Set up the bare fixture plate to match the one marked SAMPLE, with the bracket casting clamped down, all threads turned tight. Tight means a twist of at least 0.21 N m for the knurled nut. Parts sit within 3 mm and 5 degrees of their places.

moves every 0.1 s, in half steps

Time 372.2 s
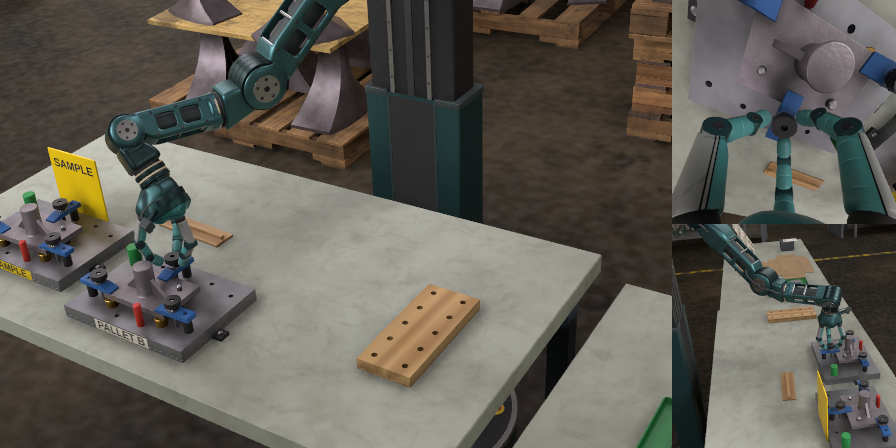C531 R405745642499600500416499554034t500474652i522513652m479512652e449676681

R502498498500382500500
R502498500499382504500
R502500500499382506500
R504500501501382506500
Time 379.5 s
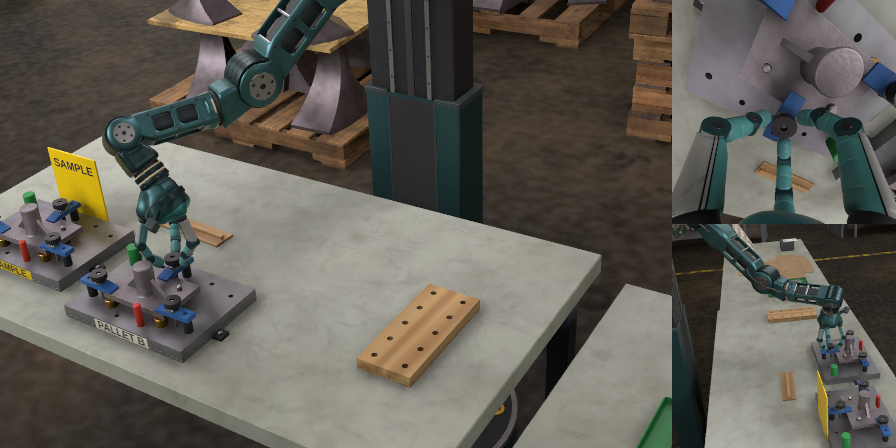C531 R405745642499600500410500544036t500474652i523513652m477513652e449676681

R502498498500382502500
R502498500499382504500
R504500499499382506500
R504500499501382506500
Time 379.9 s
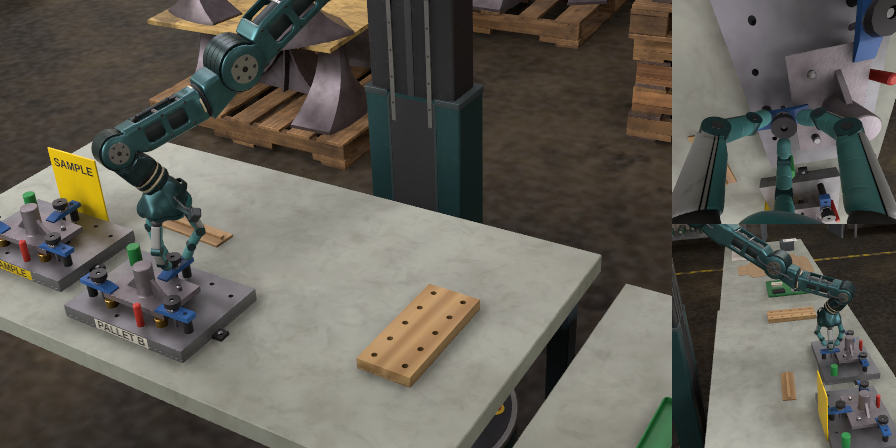C531 R405745642497600498404497473036t500474652i523513652m477513652e442663671

R502500500503382505500
R500498500504382501500
R500500498505382497500
R500502498505382497500
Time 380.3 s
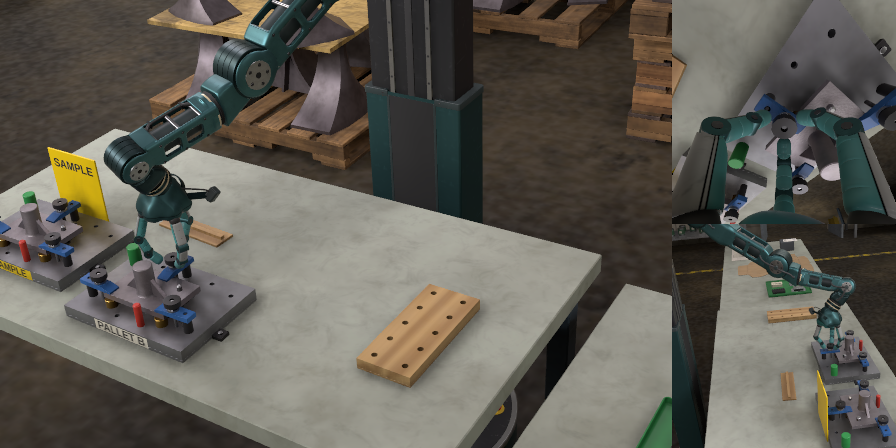C531 R405744642500600498465498406036t500474652i523513652m477513652e447664666

R500502498504382499500
R500502500502382502500
R502500500500382502500
R502500502500382502500
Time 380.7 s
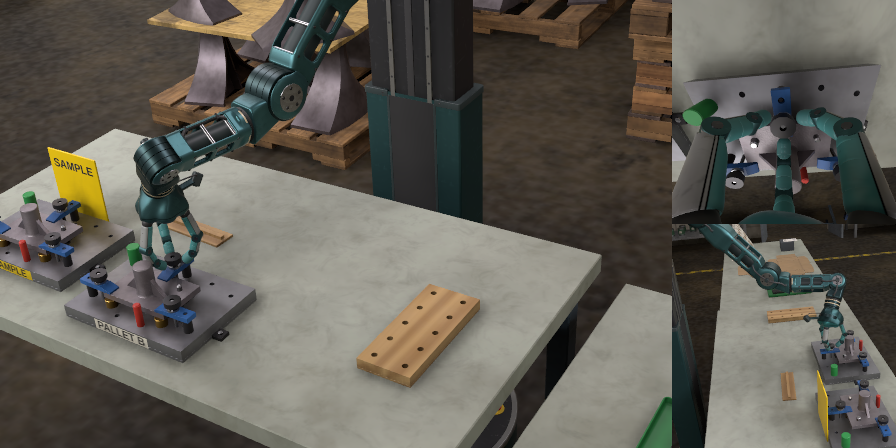C531 R405744642501600500546499411036t500474652i523513652m477513652e460678669

R502502502498382502500
R500502500498382502500
R500502500498382502500
R500500502498382502500
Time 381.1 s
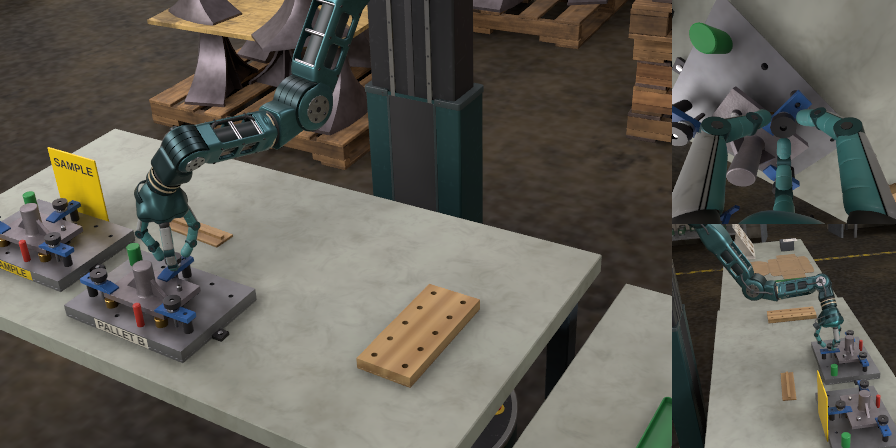C531 R405745642501600500597499475036t500474652i523513652m477513652e470689679

R500500502498386500500
R500500500498404500500
R498500500498428502500
R500500500500458502500
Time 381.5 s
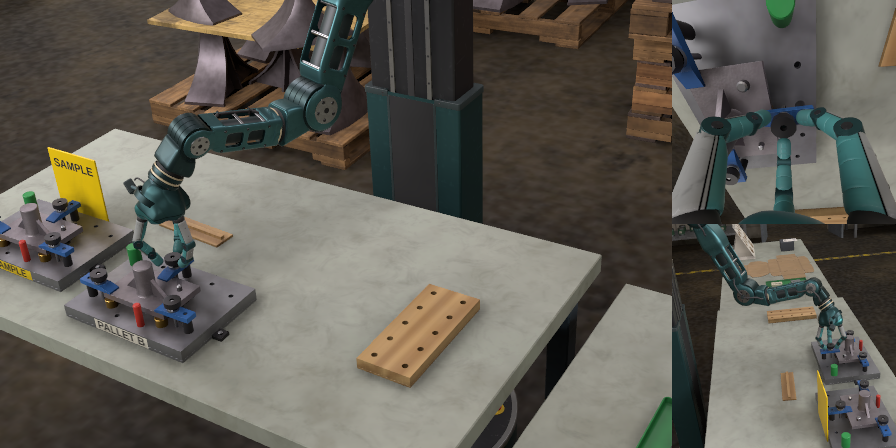C531 R405745642500600500594500535036t500474652i523513652m477513652e474693687

R500500500500484500500
hold
hold
R500500502500502500500t500502500i498499500m502499500
R500500502500508500500t500507500i496498500m504498500
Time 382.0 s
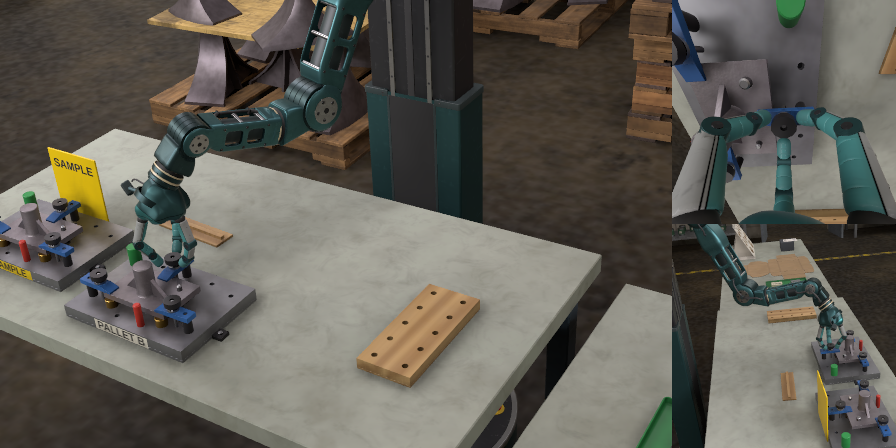C531 R405745642500600500592500538035t500474652i522513652m477513652e474694688

R500500500500524500500t500509500
R502500498500546498500t500501500i496498500m504497500
R502502500500576498500t500497500i496498500m504497500
R502502502500602500500t500504498i496498498m504498498
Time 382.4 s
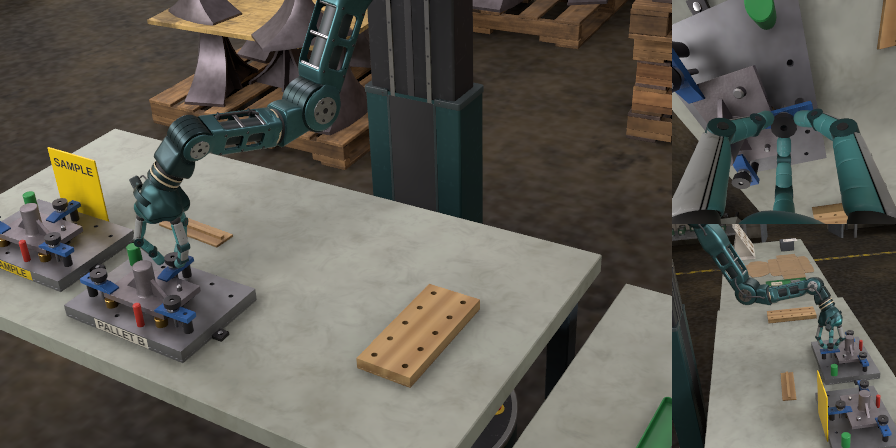C531 R405745642501600499600499508029t500476653i519511653m481511653e474693685

R500500500502614500500t500512496i491495495m508495495
R498500498502618500500t500517494i487492493m514491492
R498500498502618500500t500517493i487492493m516490491
R500498498500618500500i487492493m516490492
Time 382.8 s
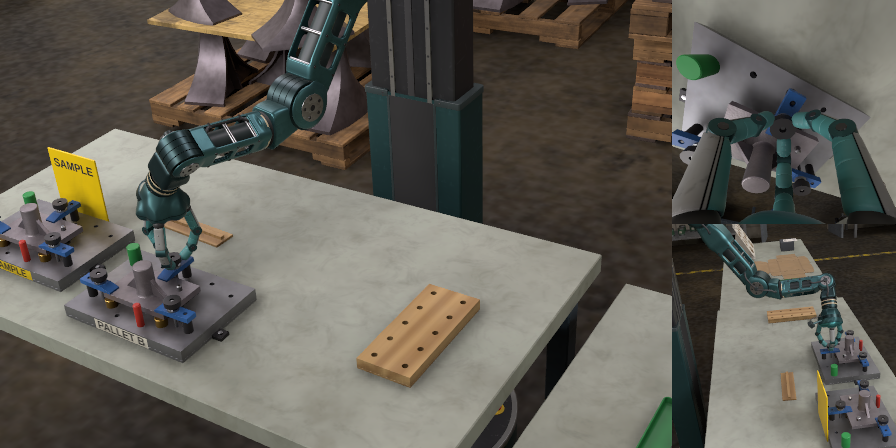C531 R405745642501600499574499432026t500478652i517510651m481511652e467686675

R500498498500618500500t500515494i487492493m516490492
R500498498500618500500t500514494i487492493m515490492
R500498500500618500500
R500498500498618500500i487492493m515490492
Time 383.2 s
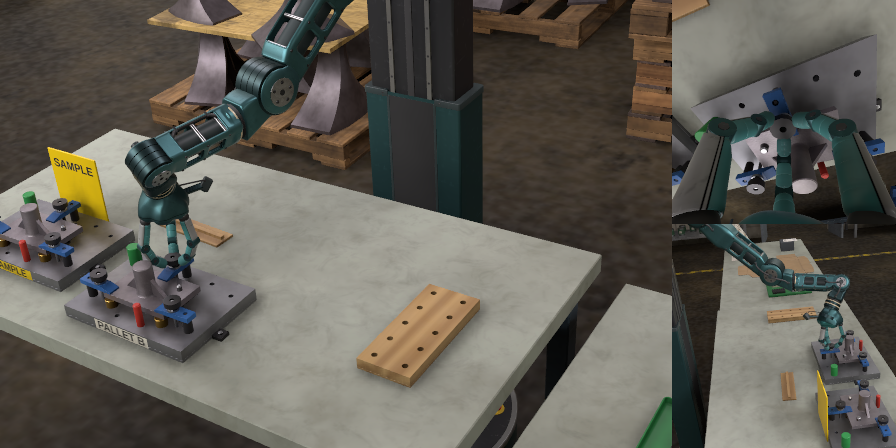C531 R405745642499600499499499400026t500478652i517510651m481511652e454672667

R500498502496618501500i487491493m515490492
R500498502493618504500i487491493m515489492
R500498502494618501500i487491493m515489492
R500498502496618499500i487491493m515489492
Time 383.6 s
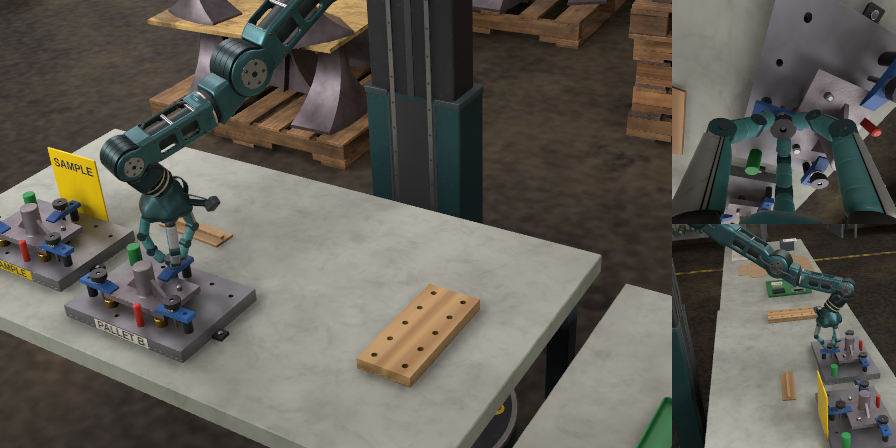C531 R405745642496600497425495434026t500479652i517510652m481511652e445663667

R500498502497618495500i487491493m515489492
R500500502498618492500t500514494i487491493m515489492
R500500502500618492500i487491493m515489492
R500500502501618496500i486490492m514489492
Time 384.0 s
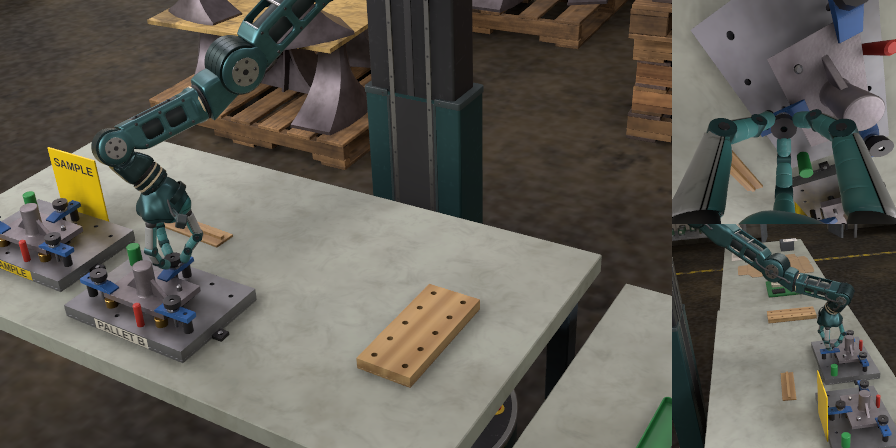C531 R405745642499600500401499511025t500479652i518510652m481511652e443667675

R500500502500618498500i486490492m514489492
R502500502498618500500i486490492m514489492
R502500502498620500500i486490492m514489492
R502500502498620502500i486490492m514489492
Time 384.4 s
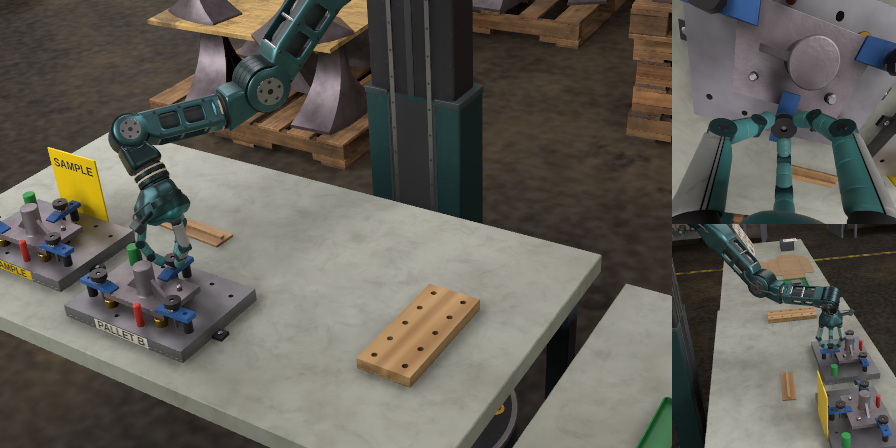C531 R405745642501600500441500581025t500479652i518510652m481511652e454681685

R502500502500618502500i486490492m514489492
R502500502500618502500i486490492m514489492
R502500502500620502500i486490493m513489493
R504498501498616502500i487490493m513489493
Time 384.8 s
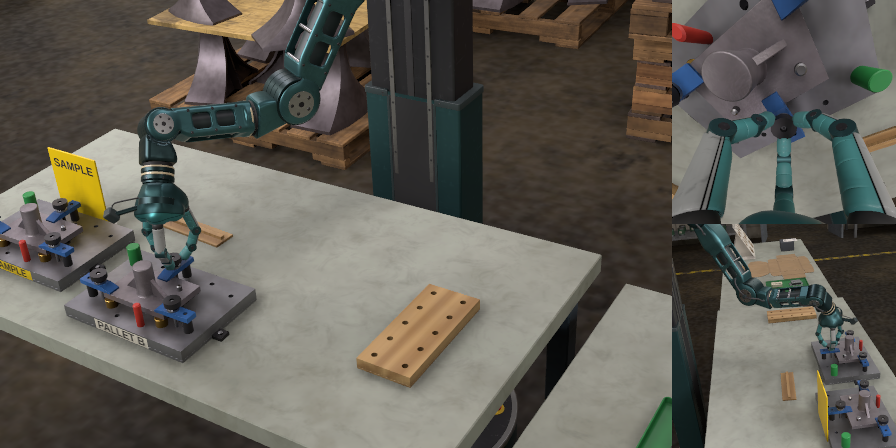C531 R405745642502600500521499598025t500479652i518510652m481511652e466691689

R504498501499598504500i487490493m513489493
R502500500501574504500i487490492m513489492
R502498500500542502500i487490492m513489492
R502498500500516502500i487490493m513489493
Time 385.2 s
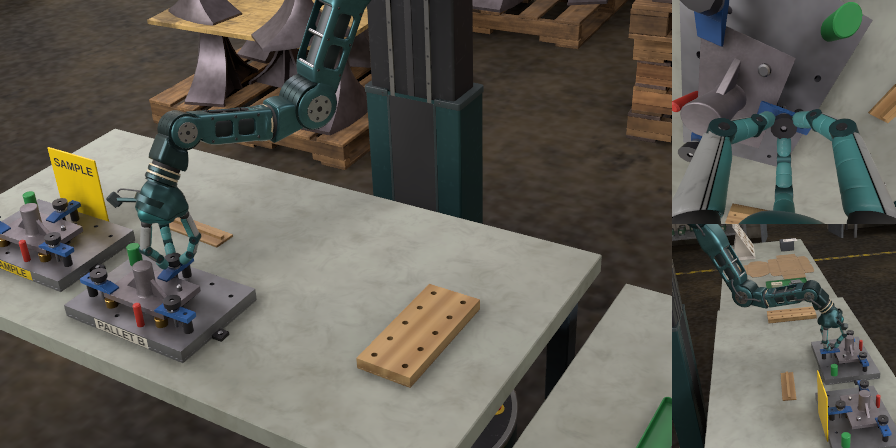C531 R405745642501600499568500573025t500479652i518510652m482511652e472693690

Ri487489493m513489493
Ri487489493m513488493
Rt500511496i490492495m510491495
R502498500500498502500t500504499i496497499m503497499
R502498500500492502500t500499500i501500500m499500500
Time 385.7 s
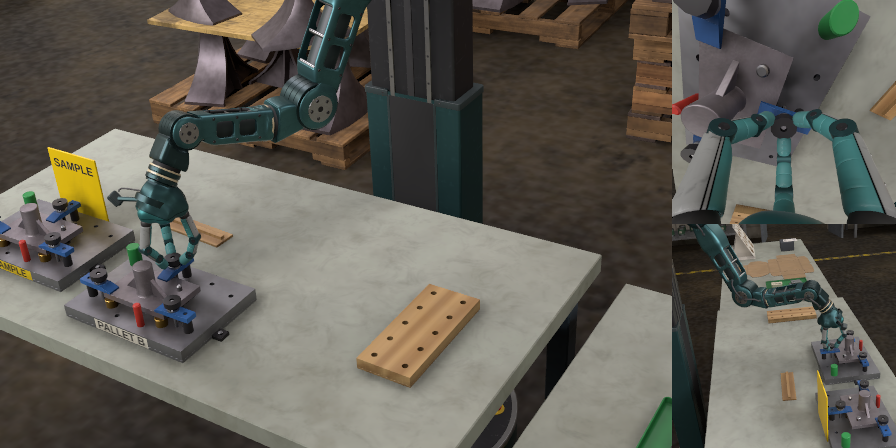C531 R405745642501600499569500572026t500478653i519511652m481511652e473694690

R502500500500474502500t500499500m499501500
R502500500500452502500t500498499i501501499m498501499
R500500502500420502500t500498499i501501499
R498500502500394502500t500498499i502501499m498501500
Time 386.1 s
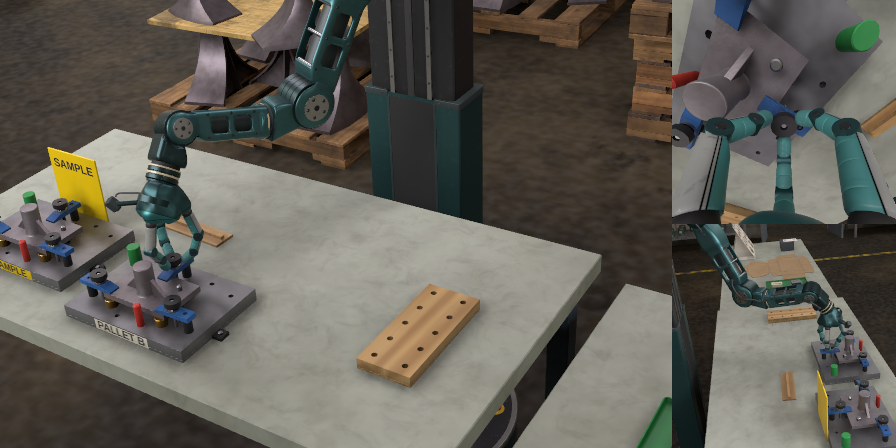C531 R406745642501600500542500591032t500475653i521512652m480512652e470693690

R498500500500380500500
R498500498500378500500i501500500
R498498498498376500500
R498498498500376500500m499501500
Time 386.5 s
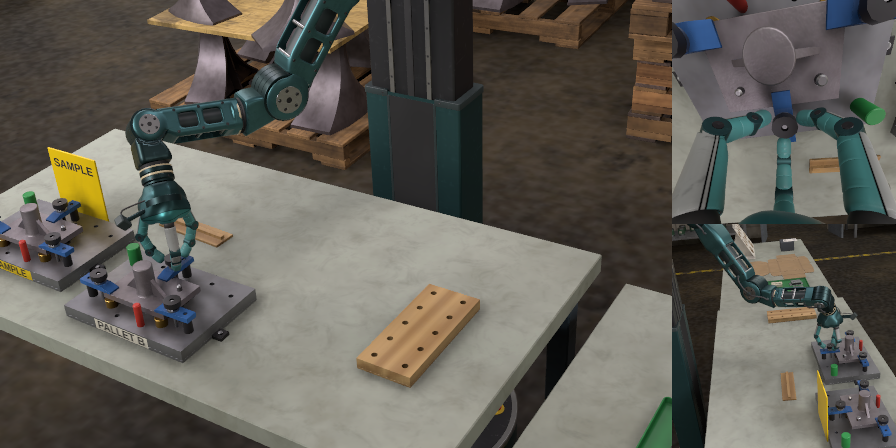C531 R405745642499600500459500591034t500474652i522513652m479512652e458685687

R498498500500378500500
R500500500500378500500
R500500498500378500500i501500501
R502498498500378502500
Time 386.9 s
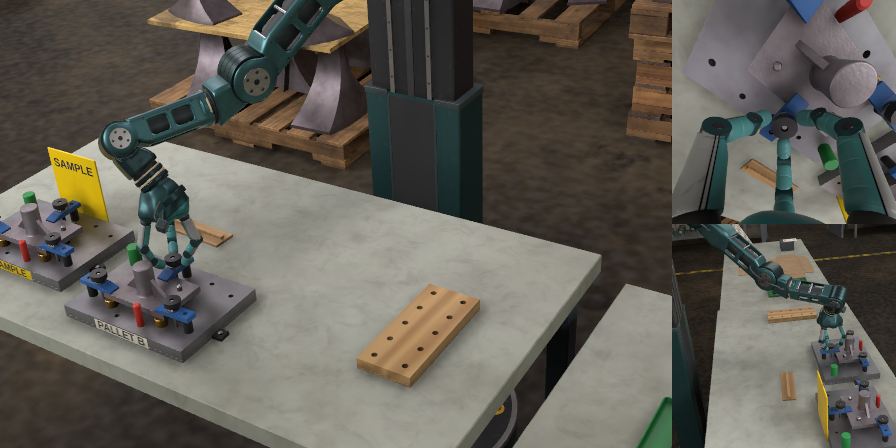C531 R405745642499600499404499528035t500474652i522513652m478513652e445670677

R502498500499378506500
R504498501500376508500
R504498499501376506500
R502500500505378503500
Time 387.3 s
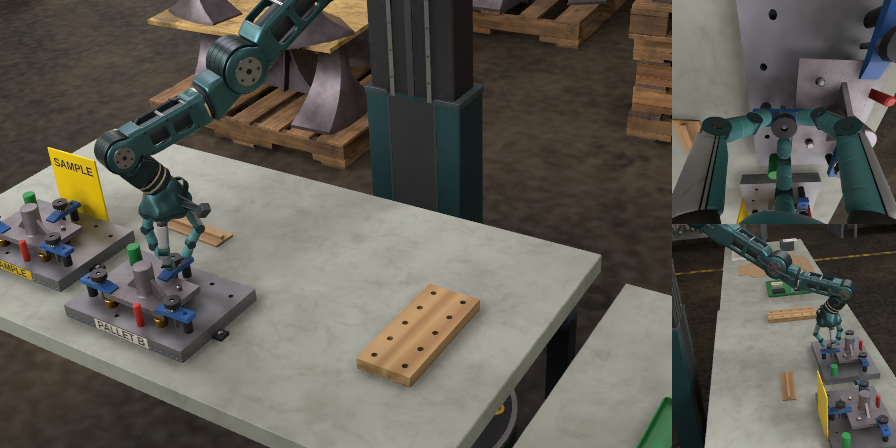C531 R405745642496600496417495444036t500474652i523513653m478513652e444664669

R500500498506378501500
R500502498508376498500
R498502498506376499500
R500502500504378499500
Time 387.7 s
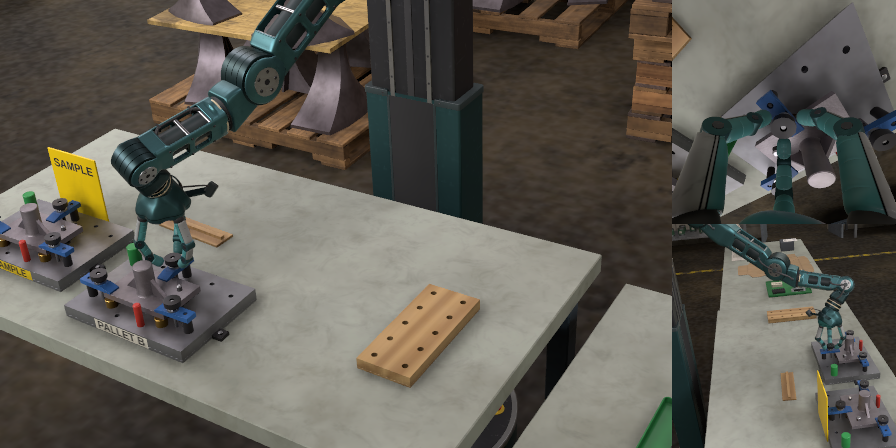C531 R405745642500600499489499401036t500474652i523513653m478513652e452670666

R502502500502378502500
R502502500500376502500
R500502502498376502500
R500500502498378502500m499501501
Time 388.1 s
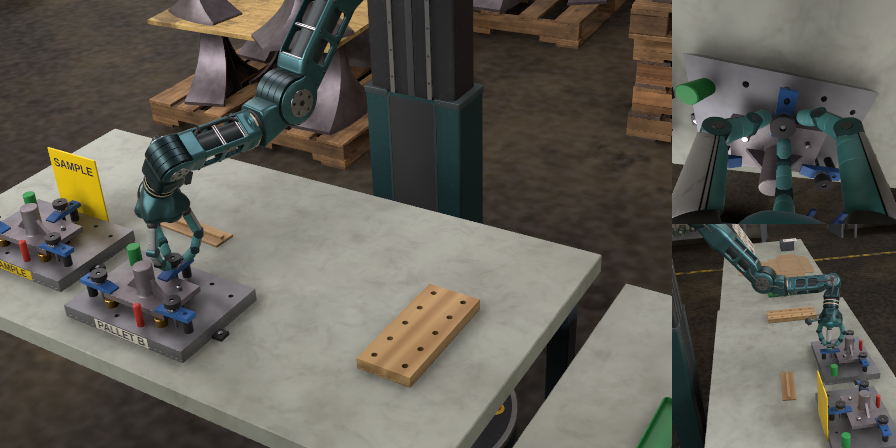C531 R405745642501600500569499427035t500474652i523513653m478513652e465684674

R500500502498378502500
R500500500498380502500
R500500500498398502500
R500500500498424502500
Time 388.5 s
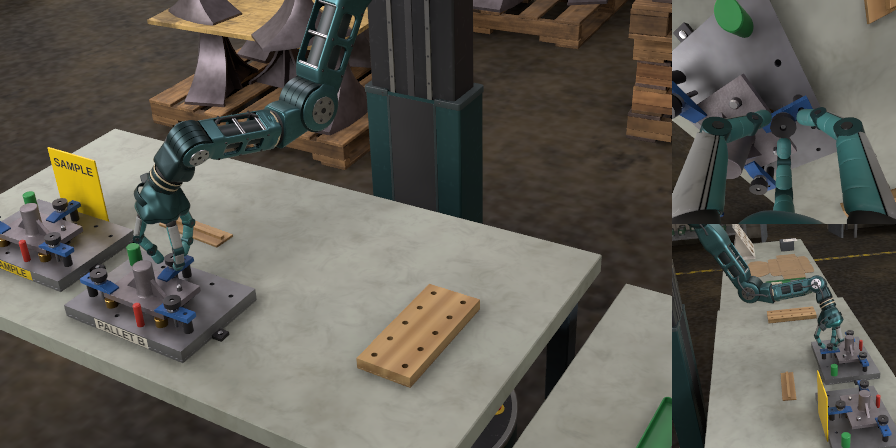C531 R405745642500600500600500500036t500474652i523513653m477513653e473692684

R500502502498458500500
R500502500498484500500
hold
hold
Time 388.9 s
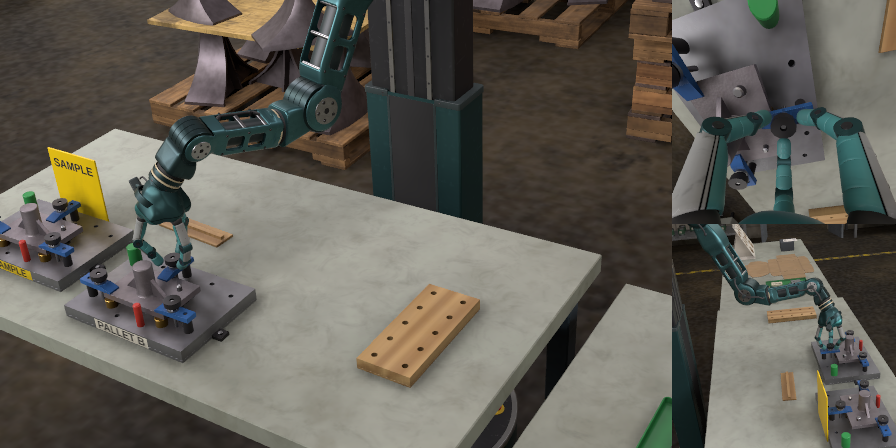C531 R405745642500600500598500519036t500474652i523513653m477513653e474693686

R500500500500502500500t500502501i497498500m503498500
R500500502500508500500t500504501i495497500m505497500
R500500500500524500500t500505500
R500500500500546500500t500506500i495497500m505497500
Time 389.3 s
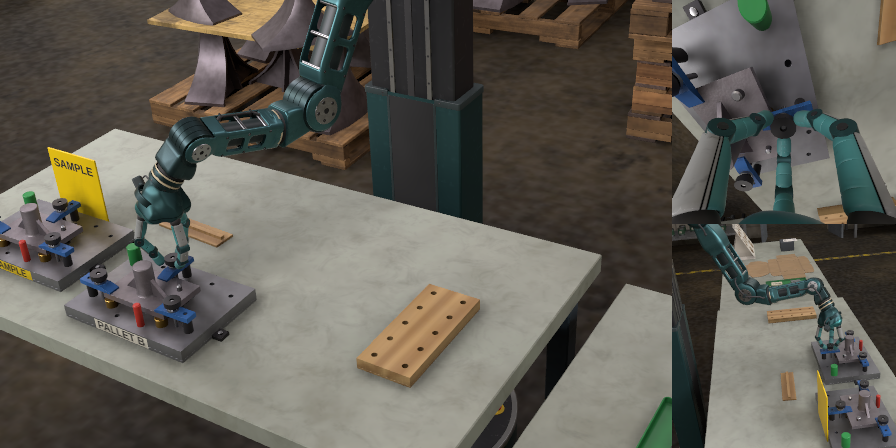C531 R405745642500600499600500508029t500477653i519511653m480511653e474693685

R500500500502576498500t500503499i498499499m502499499
R502500500502600498500t500510496i489493494m512493494
R502500500502614500500t500517492i480489489m520488488
R502500500500618500500t500519490i478488487m523487486
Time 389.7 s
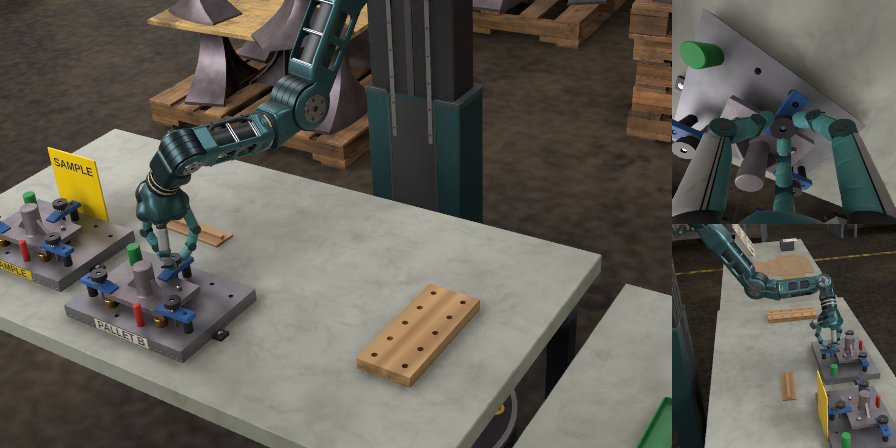C531 R405745642500600500581500441025t500478653i518510652m482511652e469688678

R500498500500618500500t500518491m522488487
R500498500500616500500
R500498500502616500500t500519491i478488487m523487486
R500498500500616498500
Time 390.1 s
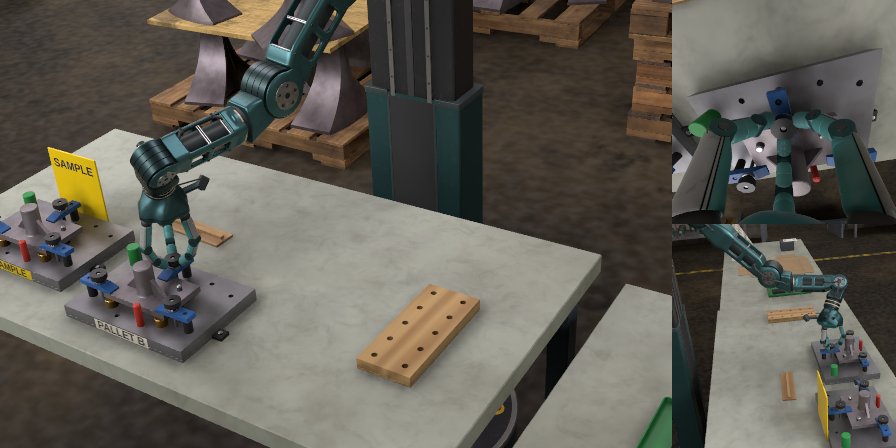C531 R405745642500600499512500401025t500479652i517510652m482511652e458676668

R500498500498618500500
R500498502495618503500
R502498502495618503500
R502498502494616501500
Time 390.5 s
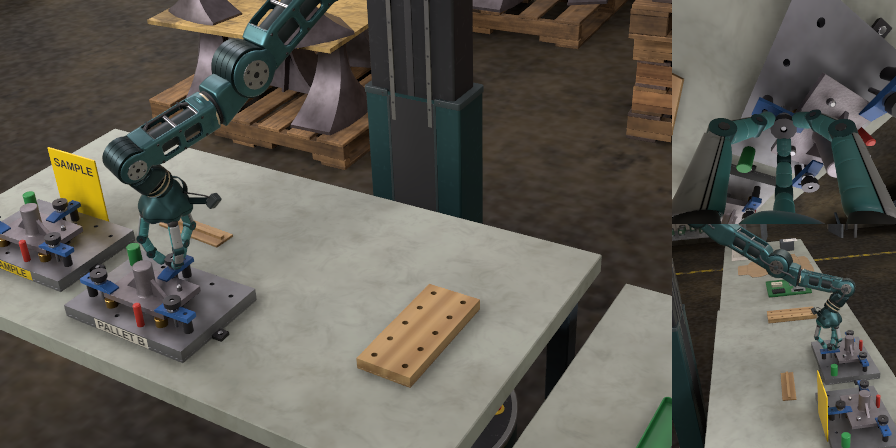C531 R405745642496600498434496425025t500479652i518510652m482511652e447664666

R500498502495616497500
R500498502497616495500
R500498500499618494500i477487486m524486486
R500498500501618494500
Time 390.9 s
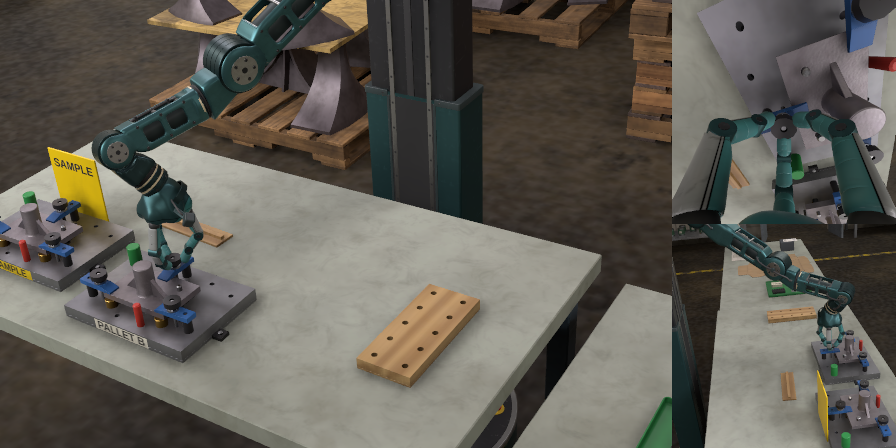C531 R405745642498600499400498497025t500479652i518510652m482511652e442664672

R500498500501618494500
R500498502499618496500
R502498502498618500500
R502498502498618502500
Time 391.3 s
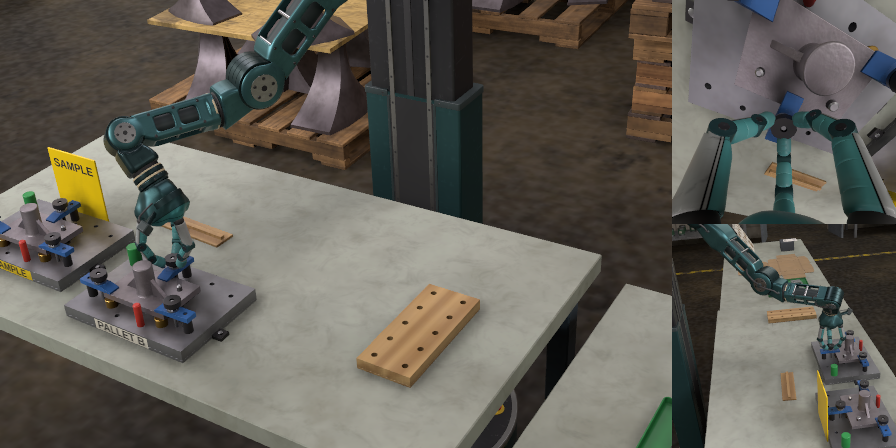C531 R405745642500600500430500571025t500479652i518510652m482510652e450677682

R502498502498618502500
R502498502498620502500
R502498502500620502500
R502498500500616502500m522488487
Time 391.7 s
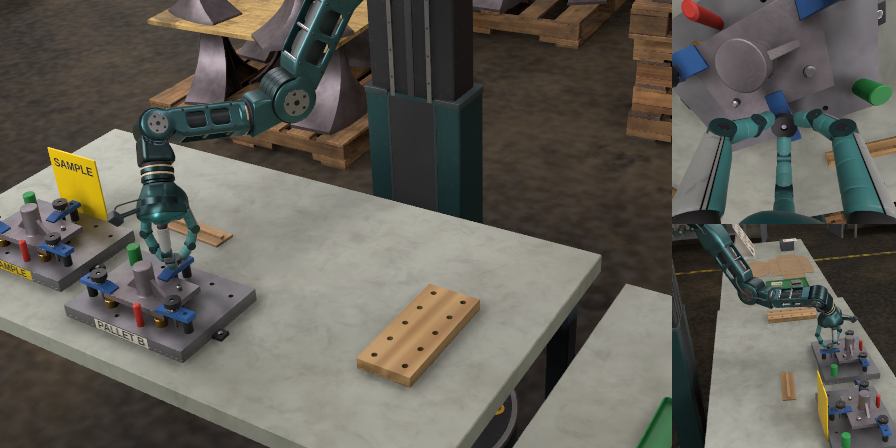C531 R405745642501600501504499600025t500479652i519511652m483510652e463689689

R500500500498600502500
R498498500499576504500t500519491i476486486m519489488
R498500500500544502500i474485485m519490489
R498500500i476486486m519490489
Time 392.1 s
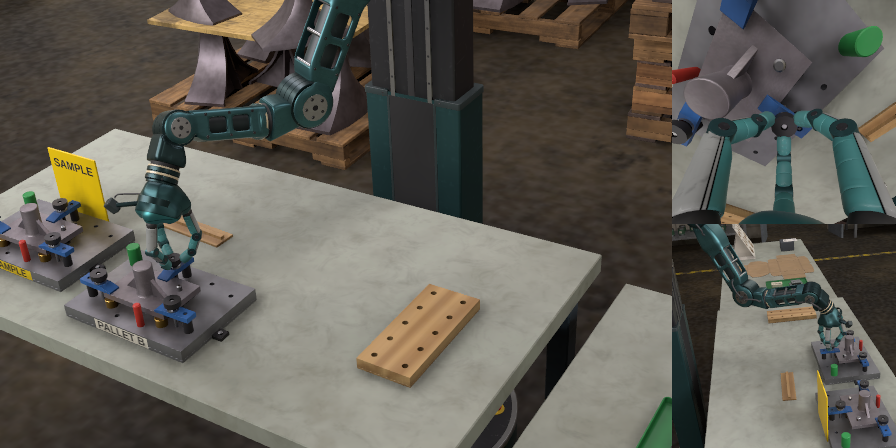C531 R405745642501600500547500588025t500479652i519511652m483510652e470693690

Rt500518491m520489488
hold
R500500500500504502500
R500500500500516500500t500519491i475486485m522489488
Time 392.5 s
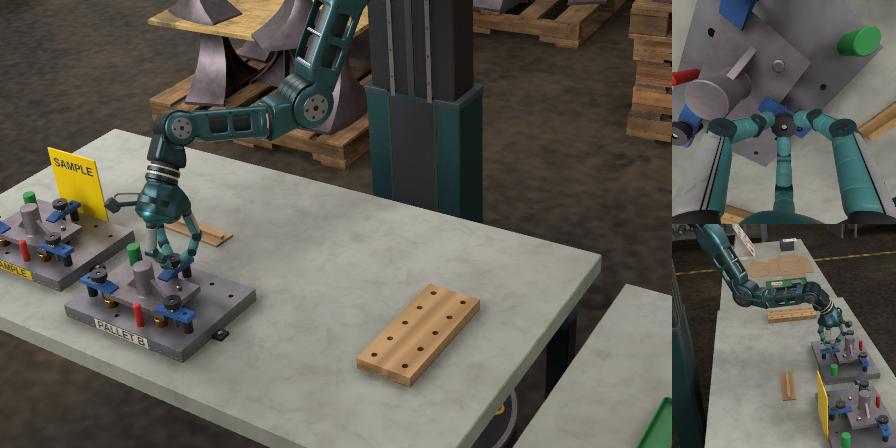C531 R405745642500600500548500588025t500479652i519511652m483510652e471693690

R500500500500528500500m522489487
R500500500500538500500
R500500500500540500500i475485484m522489487
R498500502500528500500i475485485m521490489
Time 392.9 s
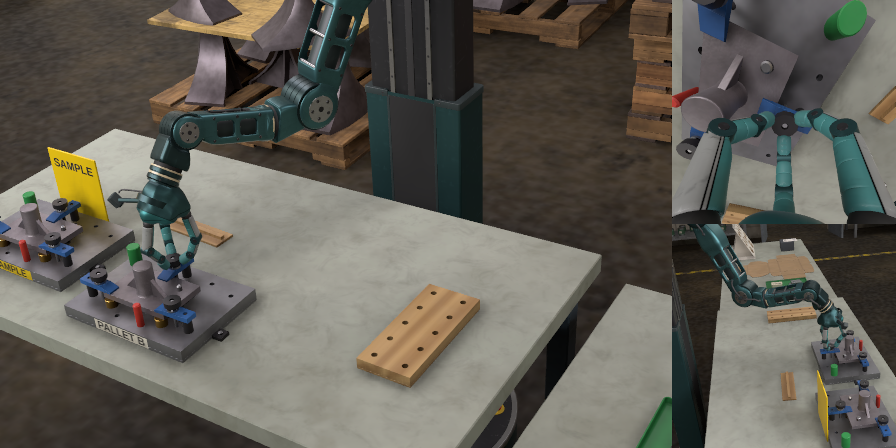C531 R406745641500600499567500574025t500479652i520511653m484509651e473694690

R497500503m519491489
Rm519491489
Rm520491489
Rt500515493i480488489m516493492
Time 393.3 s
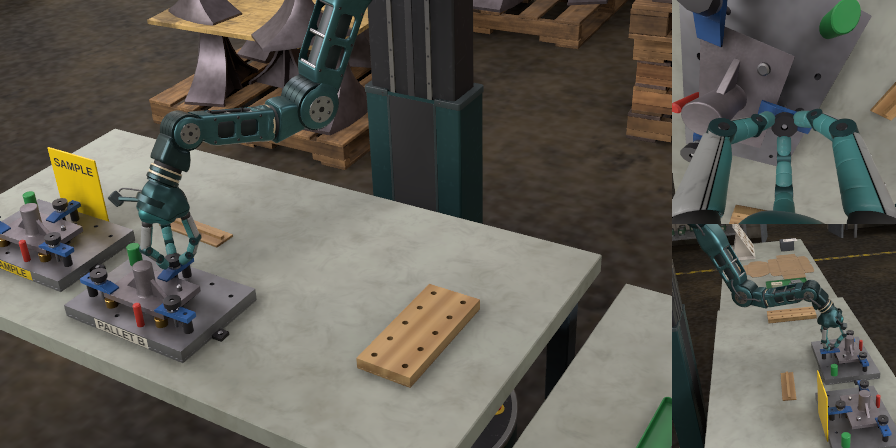C531 R405745642500600499569500573025t500479652i519511652m483510652e473694690

Rt500505498i493496497m506497498
Rt500499500i501501500m501500500
Rt500499500i502501500m500500499
Rt500498500i502501500m499500499
Rt500498500i502501500m499501500
R500500500t500495500i505503500m495503500
Rt500494500m493504501
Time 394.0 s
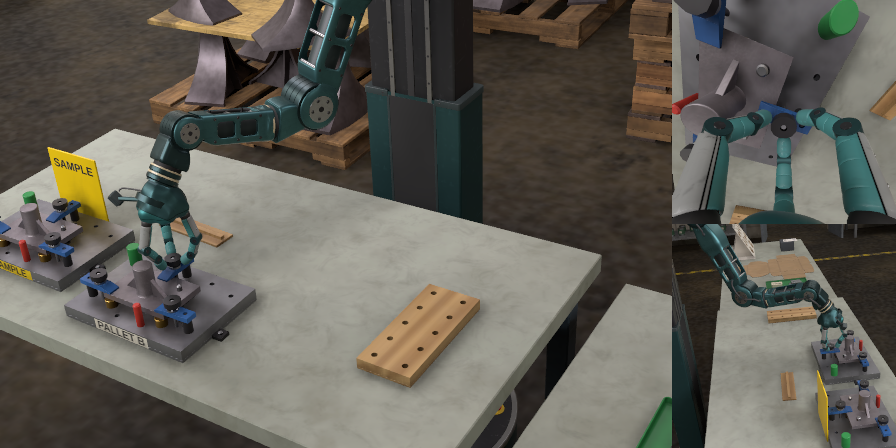C531 R405745642500600500569500572035t500473653i523514653m479512652e473694690

Rt500496500
hold
hold
hold
R500496500
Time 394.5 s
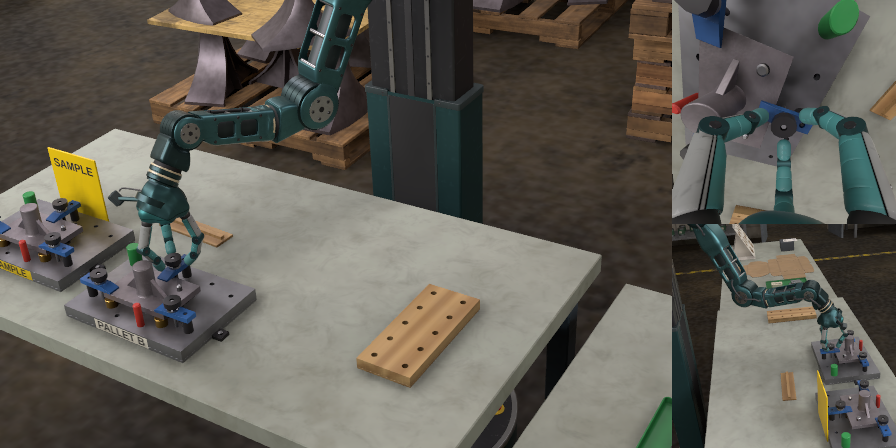C531 R405745642500600500569500572043t500470653i526515653m474515653e473694690

R500478500
R502458500
R506442492500498500500
R514438482500494500500
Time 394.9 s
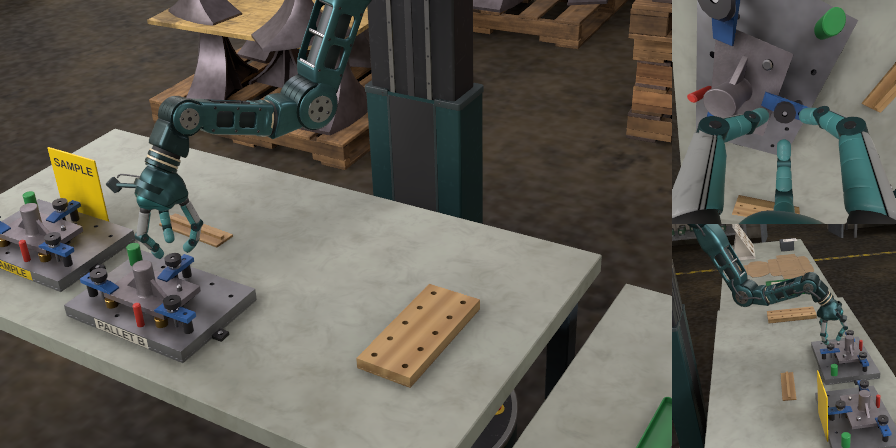C531 R406736641500600499568500573043t500470653i526515653m474515653e472693689

R529442463500488500500
R543450443502484500500
R555458428502480500500
R562462420500478500500
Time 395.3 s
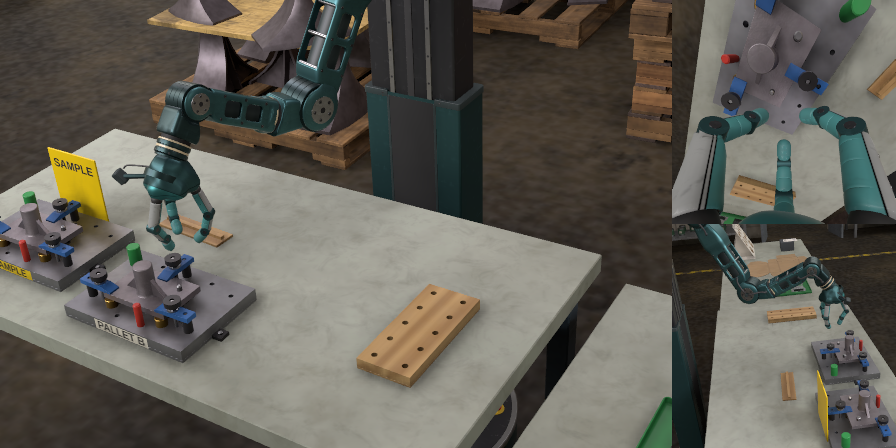C531 R415726629500600500559500581043t500470653i526515653m474515653e473692684

R565466418500476500500
R565468418500476498500
R557470428500478498500
R549474438500482498500
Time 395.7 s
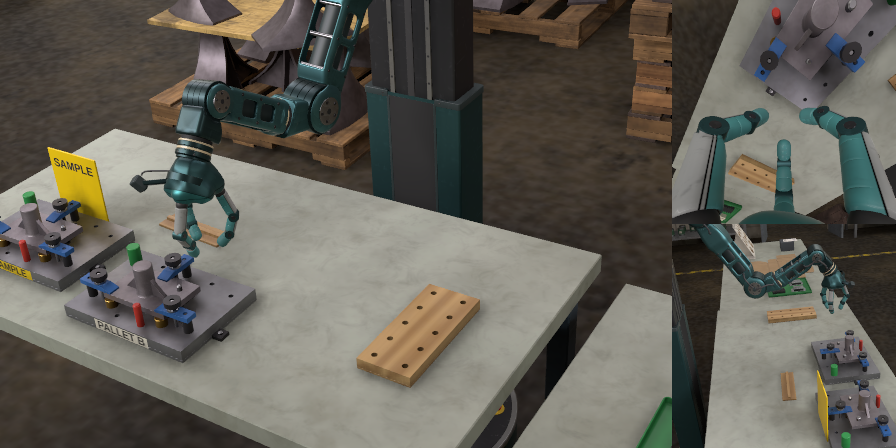C531 R428720613500600500545500589043t500470653i526515653m474515653e474689676

R535482455500486500500
R524488470500490500500
R511494485
hold
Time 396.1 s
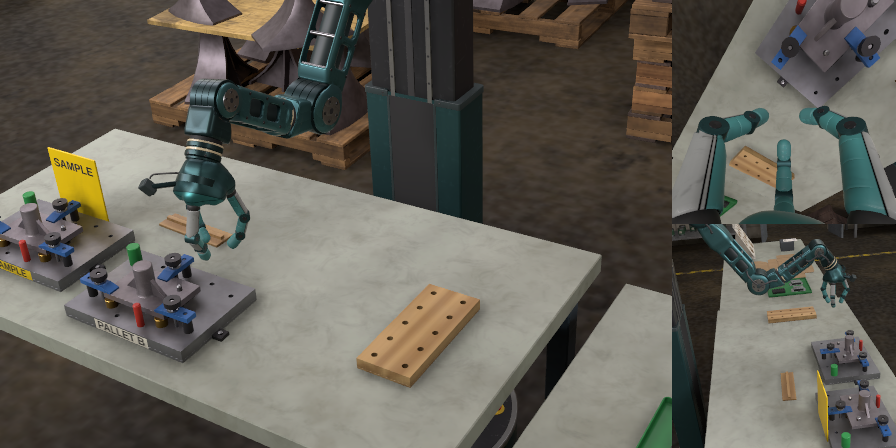C531 R432717607500600500540500592043t500470653i526515653m474515653e475688671

hold
hold
hold
hold
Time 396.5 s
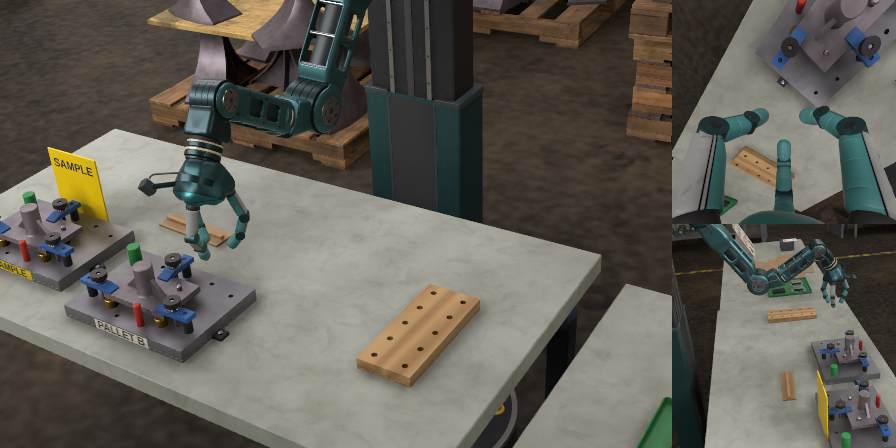C531 R432717607500600500540500592043t500470653i526515653m474515653e475688671

hold
hold
hold
hold
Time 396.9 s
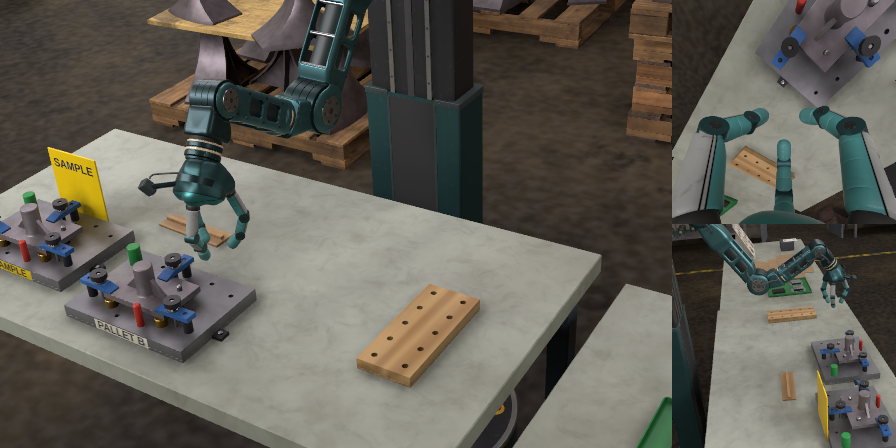C531 R432717607500600500540500592043t500470653i526515653m474515653e475688671

done
